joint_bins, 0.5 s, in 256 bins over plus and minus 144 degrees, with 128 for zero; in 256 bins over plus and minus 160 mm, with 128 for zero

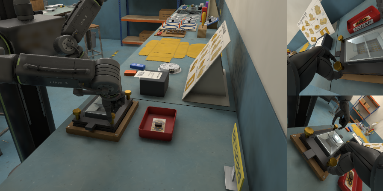R joints 102 31 -109 69 142 -80 -91, 541 -121 78, 0 0 -100, -50 87 0, 21, tips 13 16 104, 13 63 105, 6 36 62, -8 34 56, -18 33 50. L joints 133 0 -119 122 100 -81 154, 379 17 78, 1 0 -100, -69 -72 -1, 21, tips 12 -16 104, 13 -63 105, 5 -37 62, -8 -34 56, -18 -33 50. Torso joints 560. Base. Camera 929 -600 473, -43 77 -47, 87 49 -1

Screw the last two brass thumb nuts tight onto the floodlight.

128 128 128 128 128 129 129 38 128 133 128 128 121 128 128 128 128 128 128 128 128 128 128 129 128 127 128 128 130 127 41 128 123 128 128 133 128 128 128 128 128 128 128 128 128 128 128 128 128 128
